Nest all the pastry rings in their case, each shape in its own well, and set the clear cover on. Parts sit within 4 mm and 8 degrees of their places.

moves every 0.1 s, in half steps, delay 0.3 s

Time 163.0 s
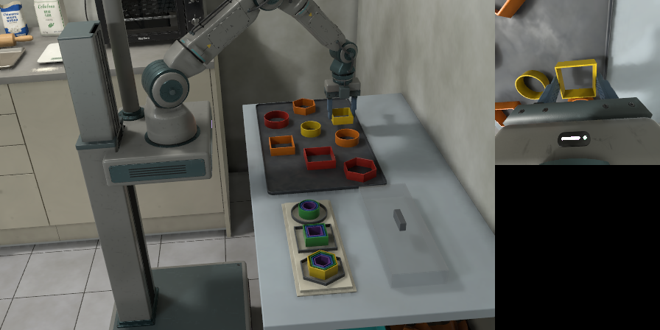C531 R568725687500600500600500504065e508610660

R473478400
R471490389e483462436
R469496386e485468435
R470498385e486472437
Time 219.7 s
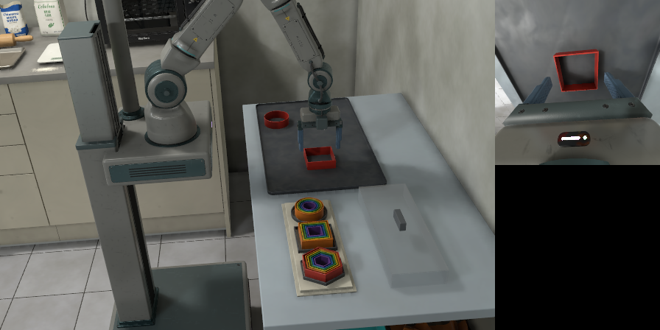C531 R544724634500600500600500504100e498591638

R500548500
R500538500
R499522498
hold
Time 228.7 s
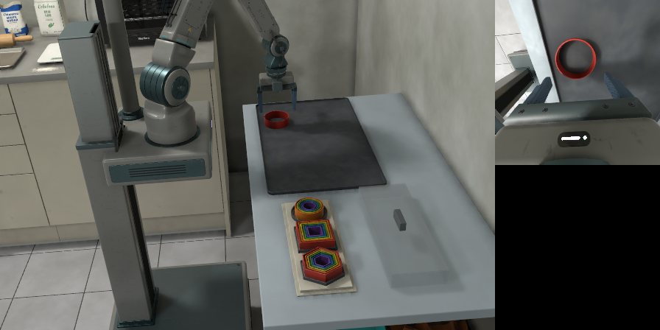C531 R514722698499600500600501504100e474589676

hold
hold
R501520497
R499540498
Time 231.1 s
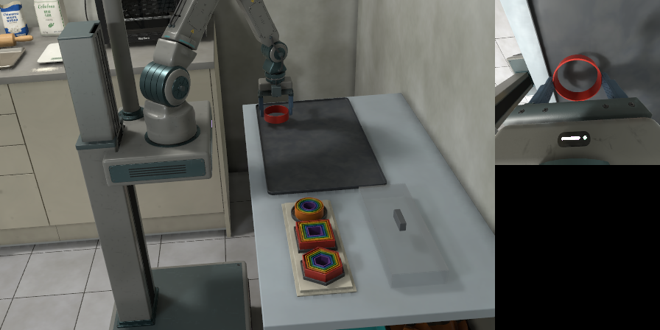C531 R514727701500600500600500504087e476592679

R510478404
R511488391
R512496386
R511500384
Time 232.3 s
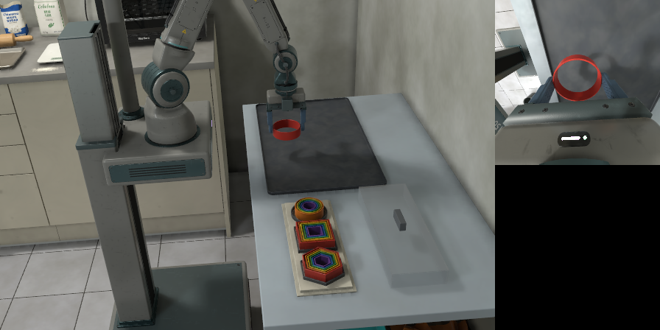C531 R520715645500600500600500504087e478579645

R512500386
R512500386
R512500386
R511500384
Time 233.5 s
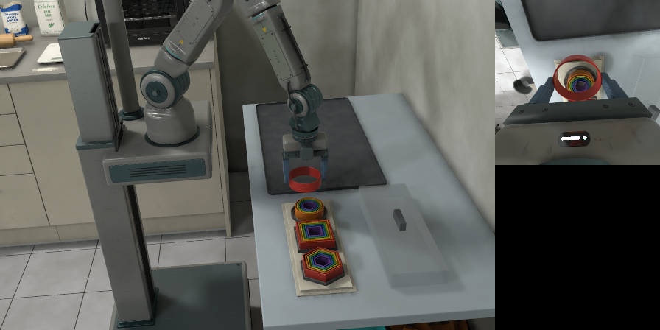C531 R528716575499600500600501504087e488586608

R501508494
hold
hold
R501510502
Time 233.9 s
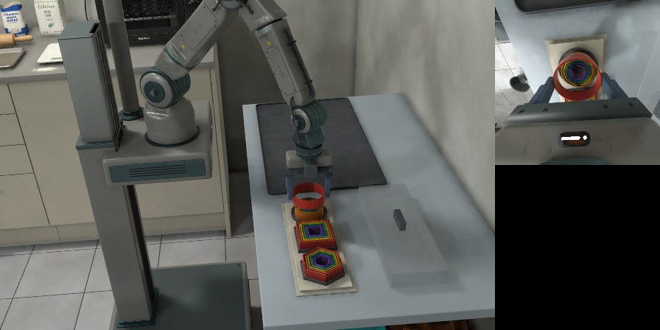C531 R529721564499600500600501504087e492591601

R500522500
R500530500
R500530500
R498530501
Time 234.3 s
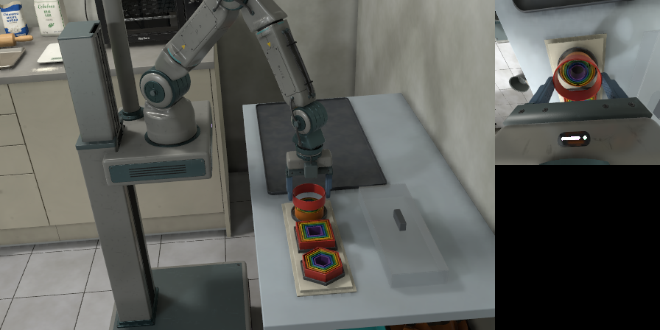C531 R529721564500600499600500504087e492592601

R498530501
R500524500
R500518500
hold
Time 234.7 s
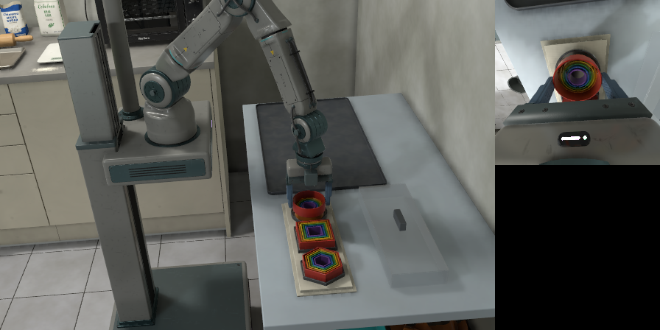C531 R529728565500600500600500504087e496596598

hold
hold
R500500500500500500510
R500500500500500500507
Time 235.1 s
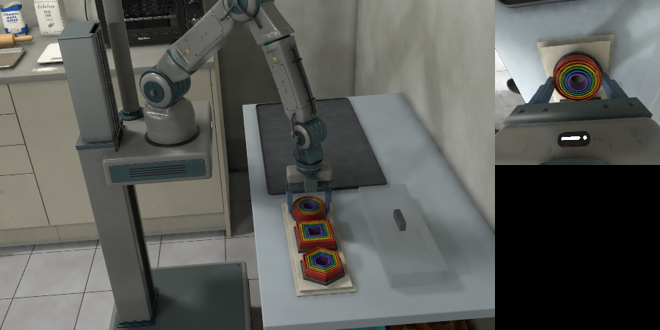C531 R529731564500600500600500504087e497598597

hold
hold
R500496500
R500478500
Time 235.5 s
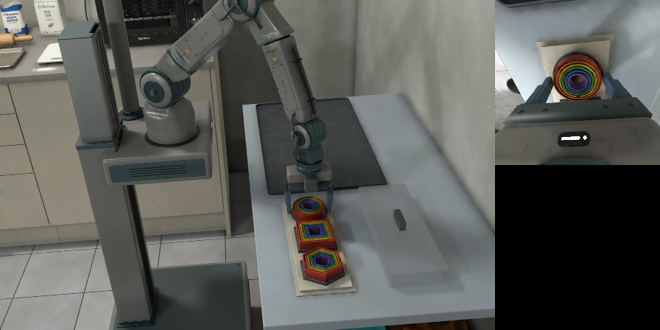C531 R529731564500600500600500504094e497598597

R502458499
R511438495
R522432490500500500460
R540438480500500500460
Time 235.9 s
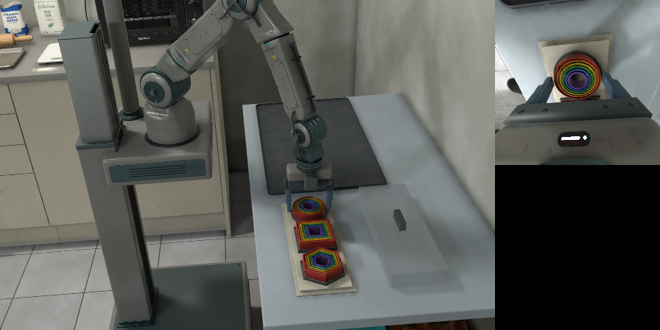C531 R529729564500600500600500504094e496597597

R554450473500500500460
R574464462500500500479
R589478457
R600490452
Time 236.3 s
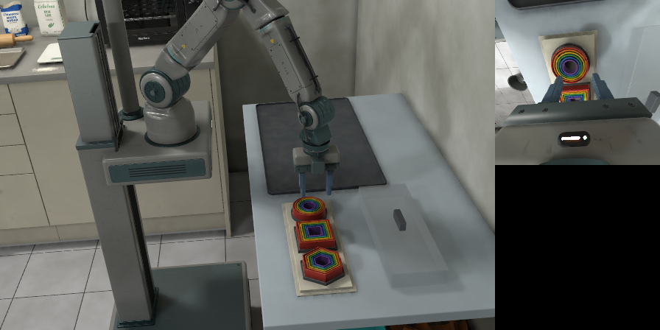C531 R535716562500600499600500504054e492591602

R608498449
R609500448
R609502448
R605506448
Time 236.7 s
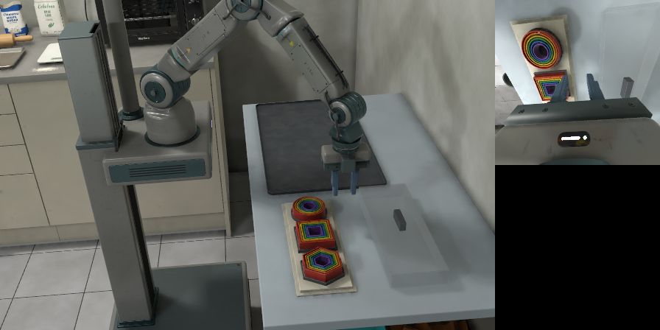C531 R553712553500600500600500504034e499598599

R597512451
R572516463
R548518477
R522512490
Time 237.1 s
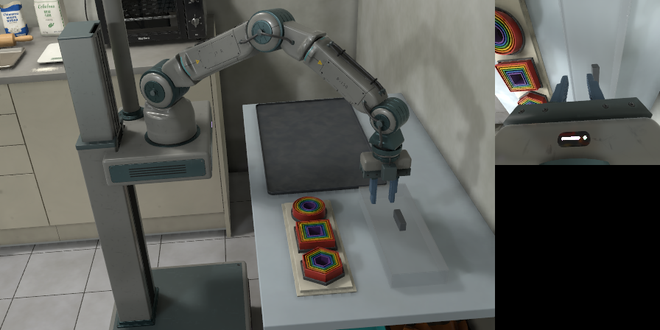C531 R577713542499600500600501504034e512622591

hold
hold
R500498500500500500500
hold
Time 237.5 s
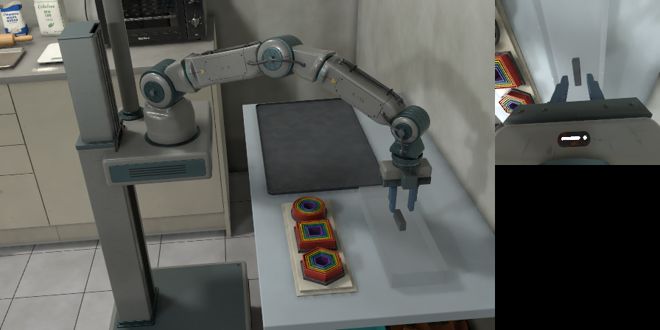C531 R583716539500600500600500504034e515631588

hold
hold
R497514499
R497528499
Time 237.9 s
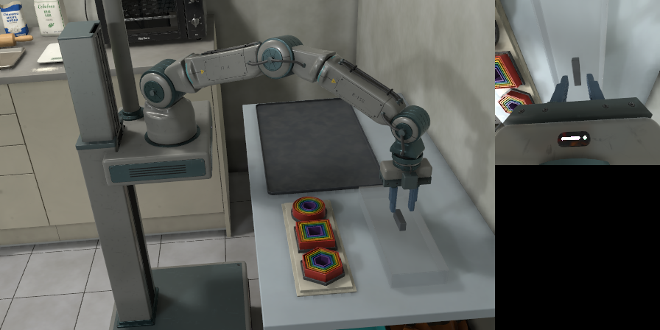C531 R584715539500600500600500504034e515632588

R497540502
R498540501
R498534501
R500526500
R500514500
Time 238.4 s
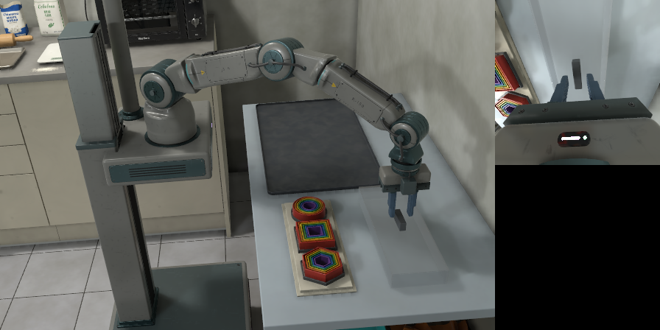C531 R583720539500600500600500504034e515633587

hold
hold
R500498500500500500476
hold
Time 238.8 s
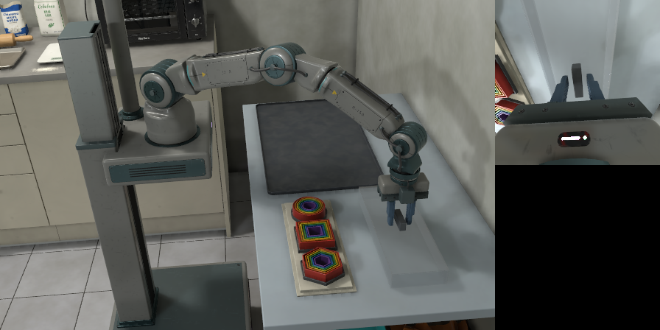C531 R583726539500600500600500504034e516636587

hold
hold
hold
R500500500500500500494
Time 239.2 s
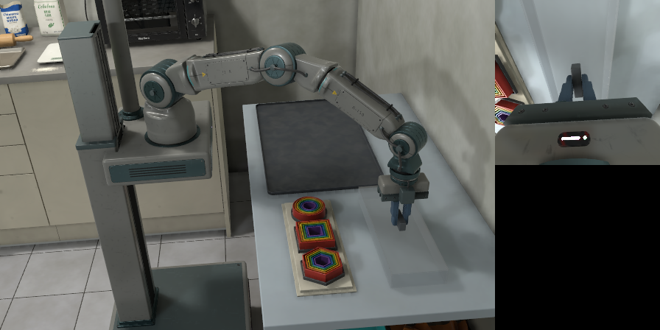C531 R583726539500600500600500504016e516636587

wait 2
R500486500
R500468500
R500448500
R496438501
R486442500
R468450500
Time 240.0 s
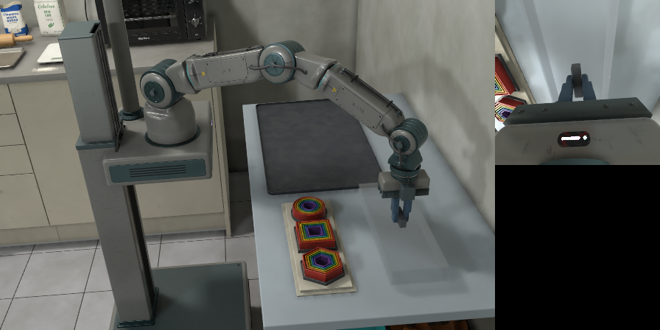C531 R583722539500600500600500504016e516635587

R443466498
R423476497
R408488497
R404492497
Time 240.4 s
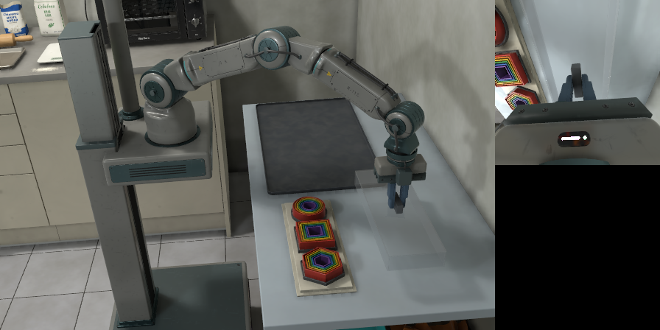C531 R579711539500600500600500504016e513626589

R401496497
R400498498
R400498498
R402500498
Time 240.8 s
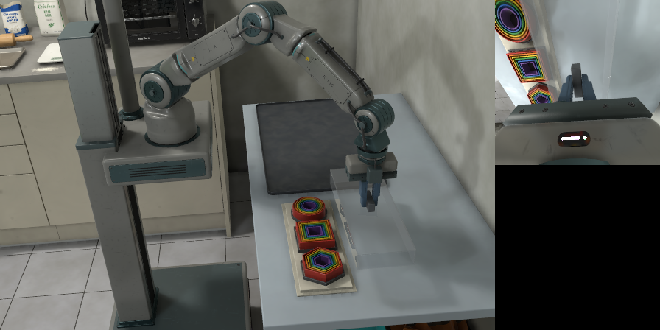C531 R561709538500600500600500504016e505610590

R411504497
R421510498
R446514498
R468516500
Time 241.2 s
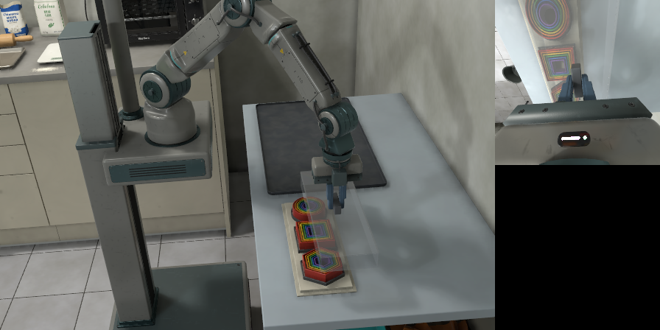C531 R539710537500600499600500504016e493598590

R486512500
hold
R500498500
hold
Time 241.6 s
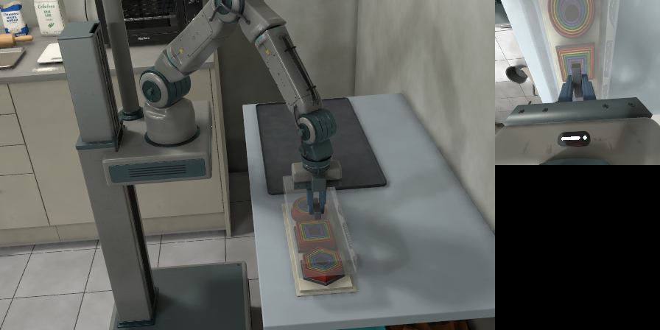C531 R531713537500600500600500504016e491596589

hold
R500510500
R502522499
R502530499
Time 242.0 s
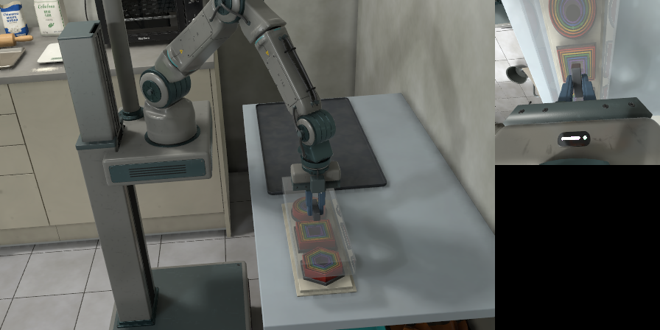C531 R531713537500600500600500504016e491596589

R502530499
R500528500
R500526500
R500520500
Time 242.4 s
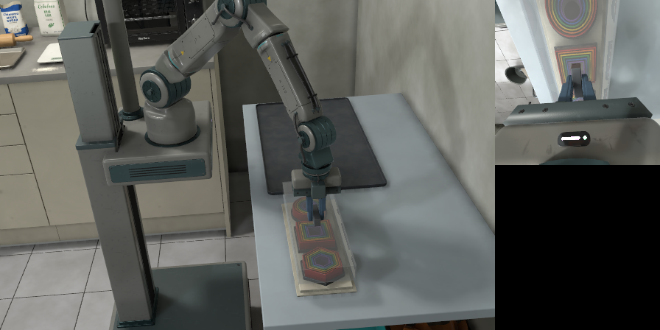C531 R531718536500600500600500504016e492598588

R500516500
R500512500
R500510500
R498506501
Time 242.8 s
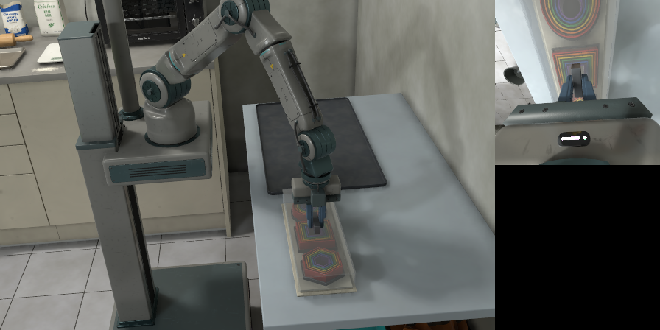C531 R531723536500600500600500504016e494601586

hold
hold
R500502500500500500518
hold
R500502500
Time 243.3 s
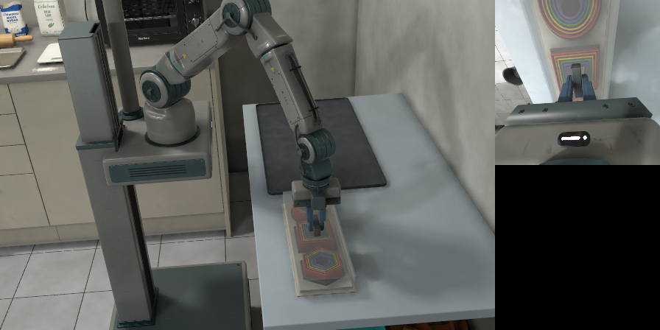C531 R531725536500600500600500504016e495602585

hold
R498490501
R500470500
R498446501
R495428503
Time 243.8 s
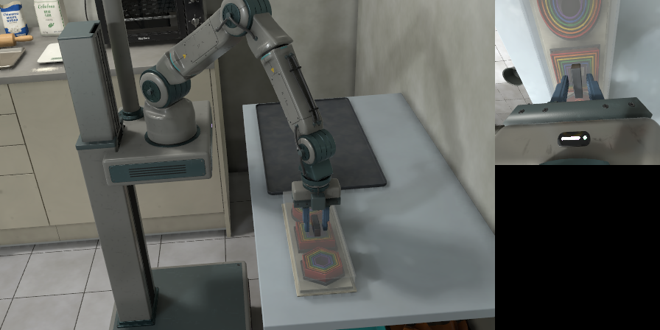C531 R531725536500600500600500504034e495603585

R485424510500500500540
R472428516500500500540
R455438523501500502540
R439448531501500502537
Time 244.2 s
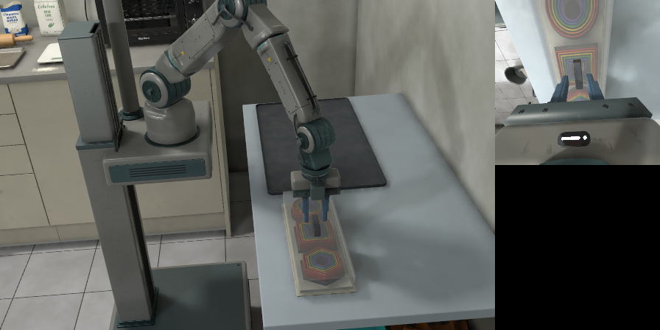C531 R530716537500600500600500504034e491597588

R424456542
R411466551
R405472552
R408478550
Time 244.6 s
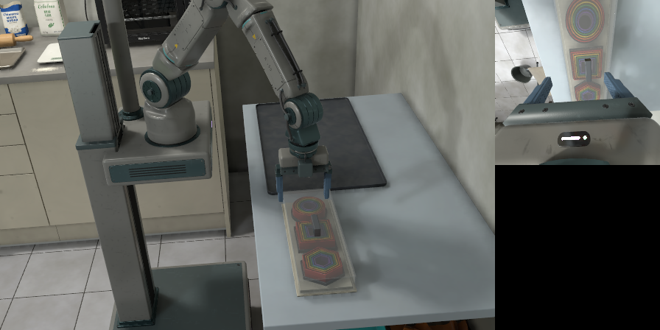C531 R522703541500600500600500504110e483587595

R423482543
R444488531
R466494518
R486498507
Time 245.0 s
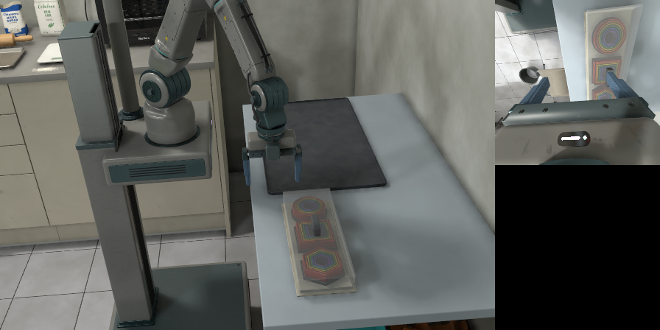C531 R504697551500600499600500504110e469577604

hold
hold
hold
hold
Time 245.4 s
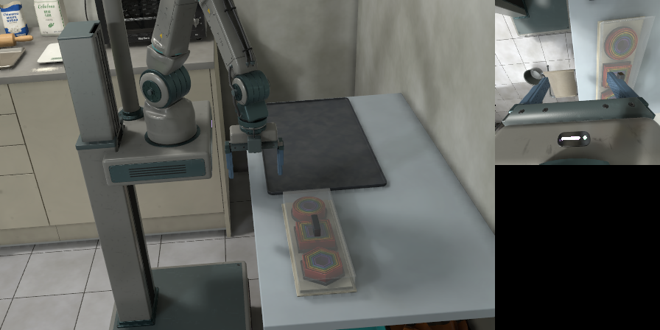C531 R495695555500600500600500504110e462574607

hold
hold
hold
hold
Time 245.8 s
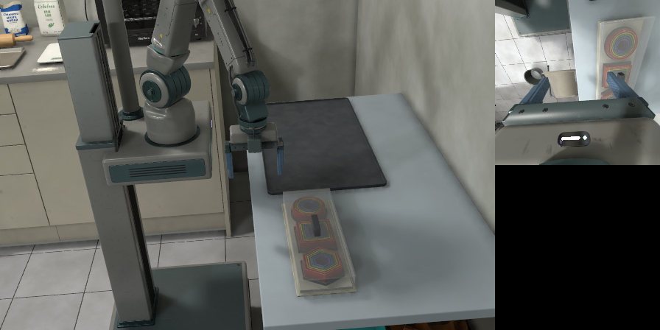C531 R495695555499600500600501504110e462574607

hold
hold
hold
hold
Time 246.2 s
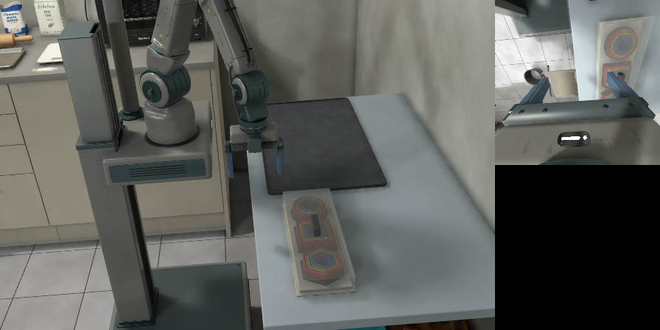C531 R495695555499600500600501504110e462574607

done
